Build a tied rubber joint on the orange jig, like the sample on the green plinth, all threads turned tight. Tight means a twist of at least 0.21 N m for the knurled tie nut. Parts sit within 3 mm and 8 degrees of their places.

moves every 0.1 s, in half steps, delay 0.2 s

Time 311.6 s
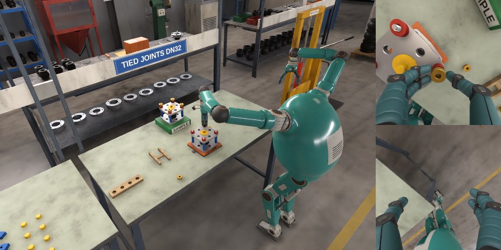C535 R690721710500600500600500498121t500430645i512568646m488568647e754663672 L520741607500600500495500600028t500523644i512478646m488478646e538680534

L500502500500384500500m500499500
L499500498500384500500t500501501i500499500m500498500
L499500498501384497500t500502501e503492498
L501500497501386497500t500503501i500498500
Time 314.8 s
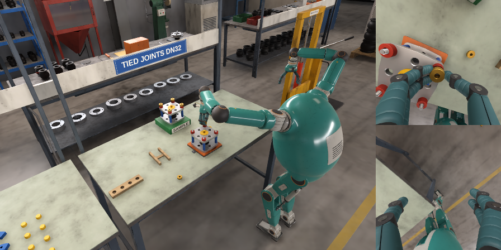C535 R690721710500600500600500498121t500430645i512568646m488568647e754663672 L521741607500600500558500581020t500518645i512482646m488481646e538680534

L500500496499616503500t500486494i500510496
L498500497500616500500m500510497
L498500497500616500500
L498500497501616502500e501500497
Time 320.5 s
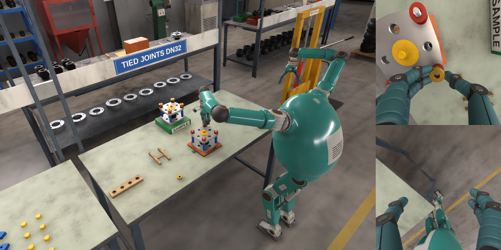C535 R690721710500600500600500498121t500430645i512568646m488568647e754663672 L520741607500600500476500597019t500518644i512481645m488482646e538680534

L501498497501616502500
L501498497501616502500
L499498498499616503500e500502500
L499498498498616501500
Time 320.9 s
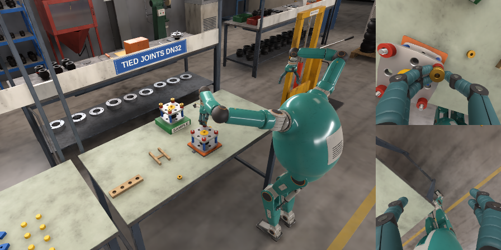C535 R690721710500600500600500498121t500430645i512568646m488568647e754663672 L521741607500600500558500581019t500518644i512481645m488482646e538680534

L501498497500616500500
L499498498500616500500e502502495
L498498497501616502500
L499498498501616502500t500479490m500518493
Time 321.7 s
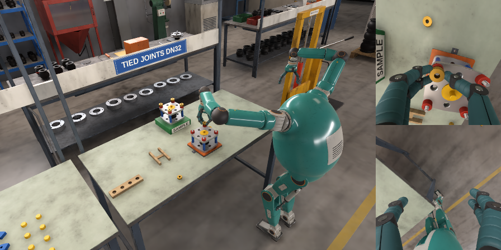C535 R690721710500600500600500498121t500430645i512568646m488568647e754663672 L521741606500600500572500430019t500518644i512481645m488482646e538682533

L500498500
hold
hold
hold
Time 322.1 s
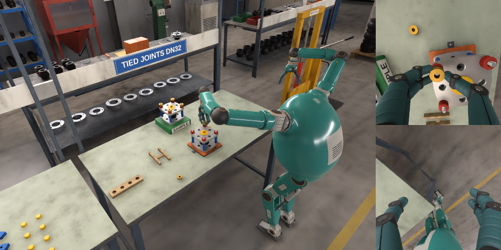C535 R690721710500600500600500498121t500430645i512568646m488568647e754663672 L521741606500600500547500412019t500518644i512481645m488482646e538682533

hold
L500496500
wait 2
L500496500500502500500t500489496i500510497m500509497
L500496500500496500500t500499500i500501500m500501500
L502496499500454500500t500502500i500499500m500499500
L502498499500410500500t500502500i500497500m500497500
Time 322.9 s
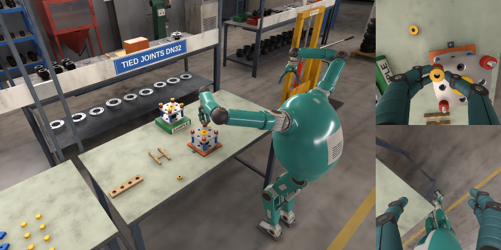C535 R690721710500600500600500498121t500430645i512568646m488568647e754663672 L521741606500600500547500412020t500518644i512481646m488482646e538682533

L500498500500388500500t500502499e502494503
L500500500499384498500
L501500502499384498500
L501502502500384500500
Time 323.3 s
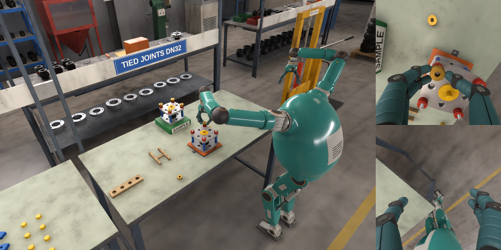C535 R690721710500600500600500498121t500430645i512568646m488568647e754663672 L521741606500600500591500458026t500521644i512478646m488479646e538682533

L499500503500384500500e502494503
L498500501500384500500
L499500503500384500500
L500502500499384498500t500499500
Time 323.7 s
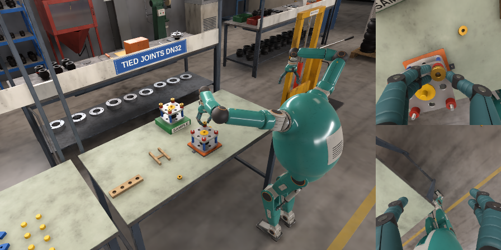C535 R690721710500600500600500498121t500430645i512568646m488568647e754663673 L521741607500600500591500542027t500522644i512478646m488479646e538681534

L498500501501384497500e503492501
L498500501500384500500
L498498501500384500500
L499502498500384500500t500498500
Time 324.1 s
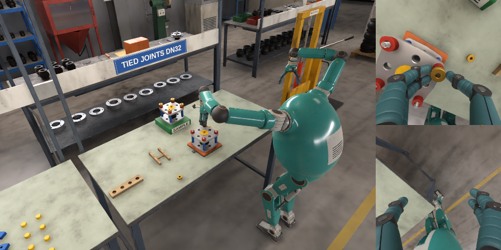C535 R690721710500600500600500498121t500430645i512568646m488568647e754663673 L520741607500600500528500596027t500522644i512478646m488479646e538680534

L497500499500384500500
L497500499499384498500e504492503
L499500498501384497500
L499498498500384500500
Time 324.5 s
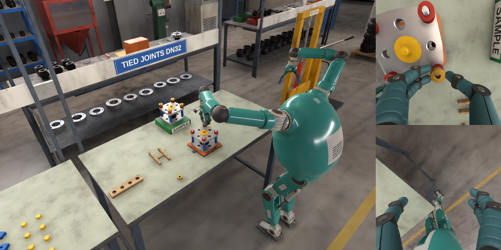C535 R690721710500600500600500498121t500430645i512568646m488568647e754663673 L520741607500600500445500584026t500521644i512478646m488479646e538680534

L499498498500384500500
L501500497500384500500
L501500497499384498500t500501500e503492498
Re498494497 L499500498499384498500
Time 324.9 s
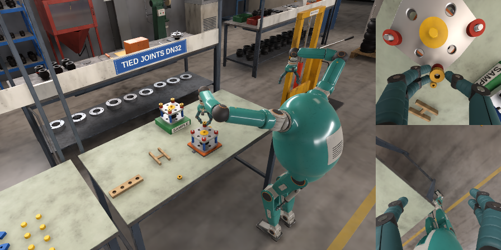C535 R690721710500600500600500498121t500430645i512568646m488568647e754663673 L520741607500600500401500513026t500521644i512478646m488478646e539678534

L500500500500384500500m500501499
L502500499500384500500t500499501i500503500m500499500
L502500499502384499500
L502500499502390499500i500504501
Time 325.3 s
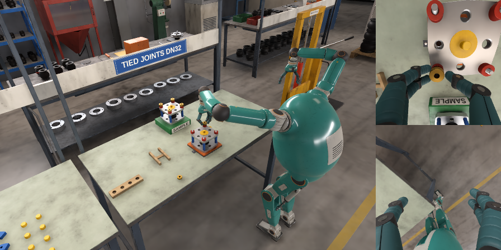C535 R690721710500600500600500498121t500430645i512568646m488568647e754662672 L520741606500600500426500433027t500522644i512478646m488478646e539677534

L500500500500430500500i500501500m500501500
L497500499500480500500t500489496i500509497m500510497
L497500499500540500500t500477490i500518493m500519494e501496502
L497500499500590500500t500481492i500515494m500515495
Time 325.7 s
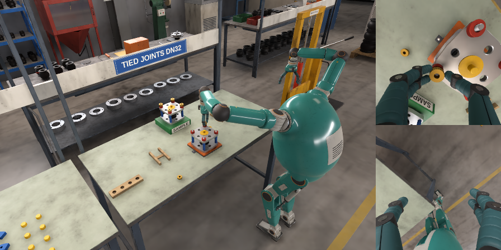C535 R690721710500600500600500498121t500430645i512568646m488568647e754662672 L520741606500600500479500402025t500521645i512480647m488478646e539677534

L498498501500612500500t500484493
L498498501500616500500
L498498501501616502500t500485493m500512496e499500503
L501498502501616502500t500486494i500513495
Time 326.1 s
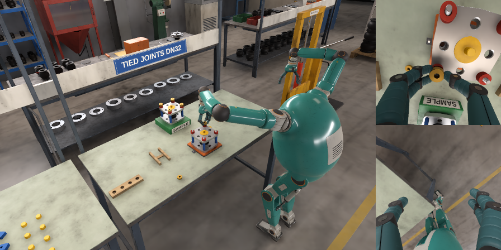C535 R690721710500600500600500498121t500430645i512568646m488568647e754662672 L520741606501600500425501434020t500518644i512481646m488481645e539677534

L501500502499616503500m500511496
L501500502499616503500
L501498502500616500500
L502498499500618500500t500487494i500512496m500510497e500502500
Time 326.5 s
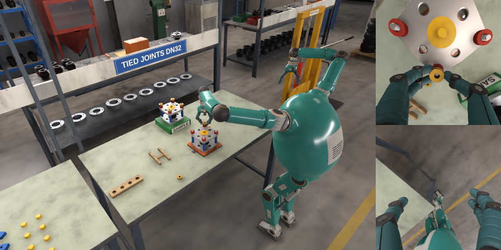C535 R690721710500600500600500498121t500430645i512568646m488568647e754662672 L520741607500600500401500514020t500518644i512481646m488480645e539678534

L502498499501616502500
L502498499501616502500t500485493i500513495m500511496
L502500499498616501500t500486494i500512496m500510497e500502500
L502500499498616501500t500483492i500514495m500512496
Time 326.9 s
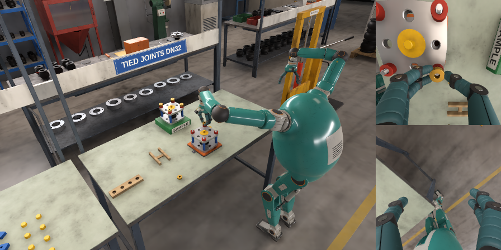C535 R690722710500600500600500498121t500430645i512568646m488568647e754662672 L520741607500600500446500584020t500518644i512482646m488481645e539679534

L502498499501616502500t500480491i500516494m500514495
L502498499501616502500t500477489i500518493m500516494
L501498497501616502500e502498499
L501498497500618500500t500476489i500519493m500518494
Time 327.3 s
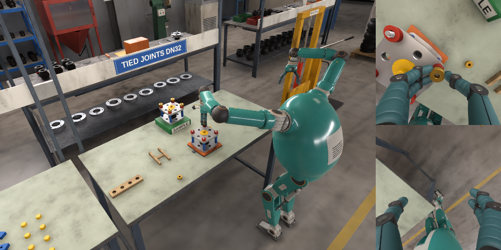C535 R690722710500600500600500498121t500430645i512568646m488568647e754662672 L521741607500600500529500596020t500518644i512482646m488481645e538680534

L501498497500618500500m500517494
L501498497501616502500
L500500496501616502500t500478490i500518493m500516494
L500500496498616501500t500481492i500516494m500514495e501500497
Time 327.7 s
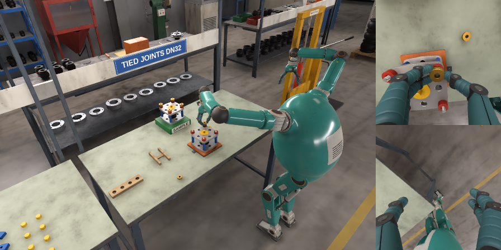C535 R690721710500600500600500498121t500430645i512568646m488568647e754662672 L521741607500600500592500539019t500518644i512482646m488482646e538681534

L498498497498616501500t500480491i500517493m500515495
L499498498500616500500m500514495
L498500497500616500500i500516494
L498500497501608502500t500483493i500514495m500512496e502500499
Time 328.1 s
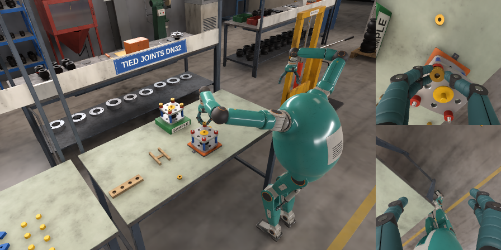C535 R690721710500600500600500498121t500430645i512568646m488568647e754662672 L521741606500600500590500456019t500518644i512482646m488481646e538681534

L499500498500568500500t500482493i500515495m500513496
Lt500482492i500515494
L499498498500504500500
Lt500487495i500511496m500509497
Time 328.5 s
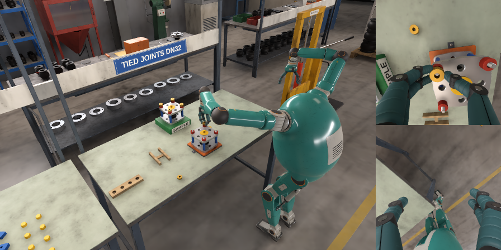C535 R690721710500600500600500498121t500430645i512568646m488568647e754662672 L521741606500600500547500412020t500518644i512482646m488481646e538682533

Lt500491497i500508497m500506498
L500500500500502500500t500497499i500503499m500502499
L500500500500494500500t500501500i500499500m500499500
L500500500500454500500t500502500i500498500m500498500
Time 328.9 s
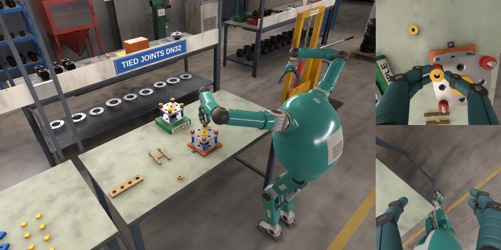C535 R690721710500600500600500498121t500430645i512568646m488568647e754662672 L521741606500600500547500412021t500518645i512481646m488481646e538682533

L500500500499410498500t500503500i500497500m500497500
L501500502499390498500t500503500
L501500502500384500500e504492503
L501500502500384500500
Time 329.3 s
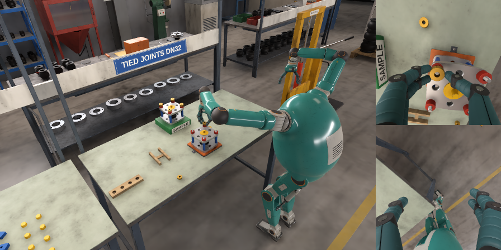C535 R690721710500600500600500498121t500430645i512568646m488568647e754662672 L521741606500600500580500440026t500521645i512478647m488478646e538682533

L501498502502384499500t500502500i500498500m500499500
L501500502502384499500
L498500501500384500500
L498500501499384498500t500502500e503492505
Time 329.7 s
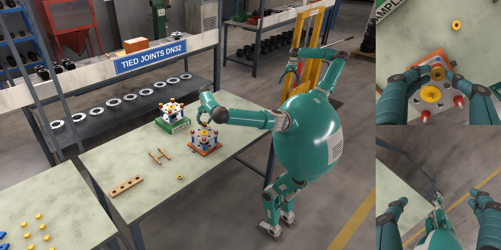C535 R690722710500600500600500498121t500430645i512568646m488568647e754662672 L521741607500600500598500521030t500523645i512477647m488477646e538681534

L498500501499384498500t500501501
L499500503500384500500
L498500501500384500500m500499500
L498500501502384499500
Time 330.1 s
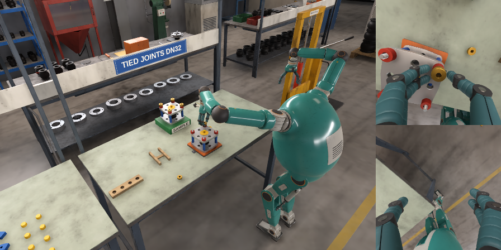C535 R690721710500600500600500498121t500430645i512568646m488568647e754662672 L521741607500600500548500588032t500525645i512476647m488476646e538680534

L498500501502384499500e503492501
L499500498499384498500
L499500498499384498500
L499502498499384498500
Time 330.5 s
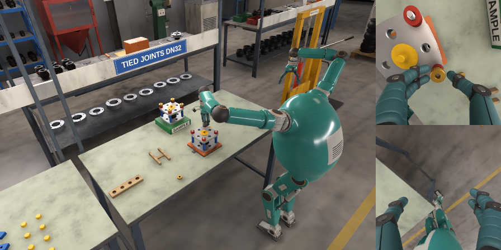C535 R690721710500600500600500498121t500430645i512568646m488568647e754662672 L520741607500600500465500594033t500525646i512476647m488475646e538679534

L499500498500384500500
L499498498500384500500e503492501
L499498498500384500500
L502500499499384498500
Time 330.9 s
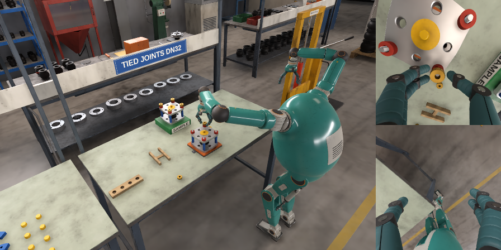C535 R690721710500600500600500498121t500430645i512568646m488568647e754662672 L520741607500600500406500534033t500525646i512476647m488475646e539679534

L502502499501384497500
L499500498502384499500e503492498
L499500498500384500500t500495500i500504500m500503500
L502498499499384498500t500494500i500510500m500511500
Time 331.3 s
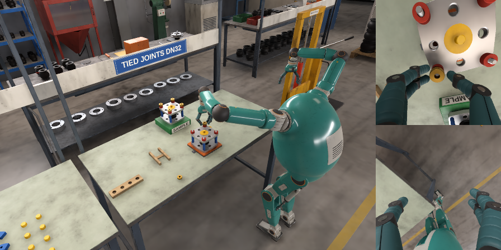C535 R690721710500600500600500498121t500430645i512568646m488568647e754662672 L520741606500600500413500451033t500525646i512476647m488475646e539678534

L502498499499392498500i500510500
L500500500500430500500t500494500i500502500m500504500
L499502498500478500500t500493498i500504499m500504499
L499502498500536500500t500480491i500514494m500514494
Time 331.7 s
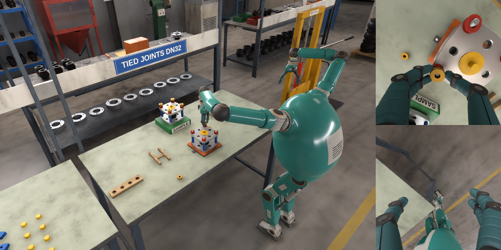C535 R690721710500600500600500498121t500430645i512568646m488568647e754663672 L520741606500600500475500403022t500521646i512482647m488481647e539677534

L497502499500582500500t500470484i500525489m500525489e500500500
L498500501501602502500t500468482i500527487m500527487
L498500501501606502500t500468482i500528487m500528487
L498500501499608503500m500528487
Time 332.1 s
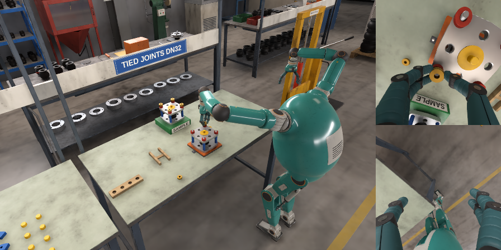C535 R690721710500600500600500498121t500430645i512568646m488568647e754663672 L520741606500600500443500418019t500517645i512482646m488481646e539677534

L498498501498608501500
L499500503500606500500e500498504
L499500503500606500500
L501498502501606502500
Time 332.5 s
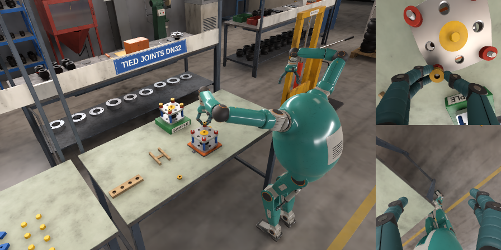C535 R690721710500600500600500498121t500430645i512568646m488568647e754662672 L520741606500600500402500483018t500517645i512483646m488481646e539678534

L501500502501606502500
L500500500501606502500
L502500499499608503500
L502500499498606501500e501498502
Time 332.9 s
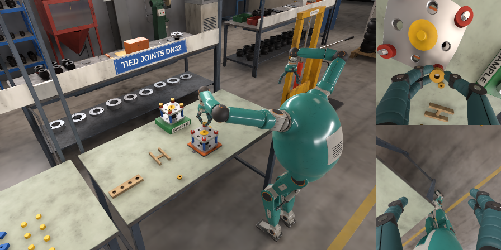C535 R690721710500600500600500498121t500430645i512568646m488568647e754662672 L520741607500600500418500557018t500517645i512483646m488481646e539679534

L503500501500606500500
L502500499500606500500
L501500497501600502500
L501500497501564502500
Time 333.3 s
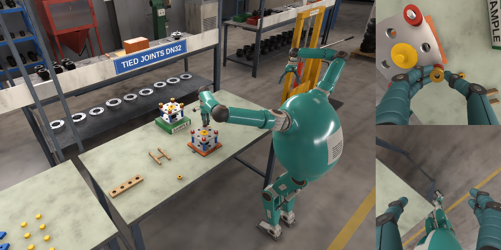C535 R690722710500600500600500498121t500430645i512568646m488568647e754662672 L520741607500600500483500599018t500517645i512483646m488481646e538679535

L501500497500524500500
hold
hold
L501498497500514500500
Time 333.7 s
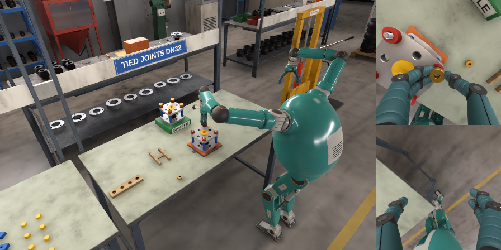C535 R690722710500600500600500498121t500430645i512568646m488568647e754662672 L520742607500600500521500598018t500518645i512483646m488482646e538680535

L501498497500528500500
L501500497500534500500
L501500497500534500500
L500500496501536502500
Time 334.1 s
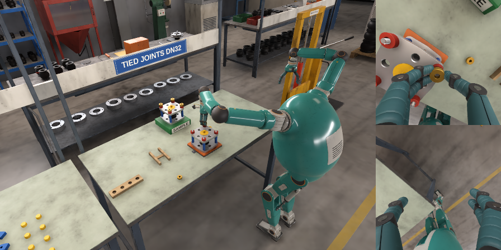C535 R690722710500600500600500498121t500430645i512568646m488568647e754663672 L521741607500600500534500594018t500518645i512483646m488482646e538680535

L500500496501536502500e503494496
L500500496500536500500
L500500496500532500500
L500500496500520500500
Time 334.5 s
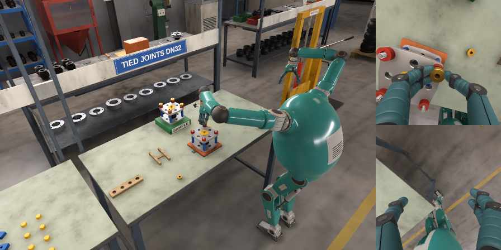C535 R690721710500600500600500498121t500430645i512568646m488568647e754662672 L521741607500600500557500582018t500518645i512483646m488482646e538680534

hold
hold
L500500496498508501500
L500500496498516501500
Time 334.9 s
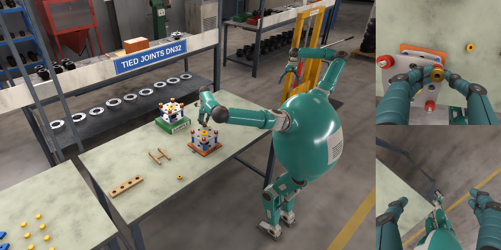C535 R690722710500600500600500498121t500430645i512568646m488568647e754662672 L521742607500600500567500574018t500518645i512483646m488482646e538680534

L500500496500520500500
L500500496500520500500
L500500496500518500500
L500500496500518500500
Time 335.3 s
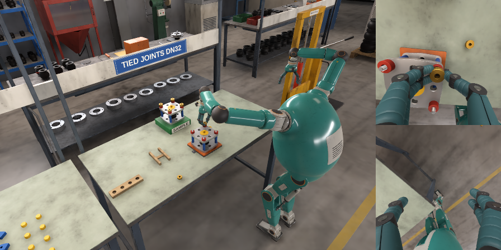C535 R690722710500600500600500498121t500430645i512568646m488568647e754662672 L521742607500600500575500566018t500518645i512483646m488482646e538680534

L500500496500520500500
L500500496499518498500
L498500497499512498500
hold
